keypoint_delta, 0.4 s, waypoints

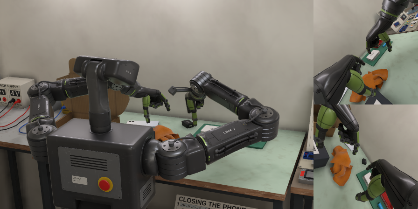R 114 671 1786, 3 98 18, -16 -17 97, 56, tips 15 -2 124, 15 95 126, 6 44 74, -10 40 66, -22 39 59. L -18 662 1800, 29 96 1, -79 25 -56, 59, tips 15 4 125, 15 -97 125, 6 -44 74, -10 -40 66, -22 -39 59. Base. Camera 1607, -1 33 94, 100 3 0

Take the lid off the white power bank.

R603527574430494478498509485t500500500i500500500m500500500r500500500l500500500 L589550607566463429521488465t500500500i500500500m500500500r500500500l500500500 B500500500
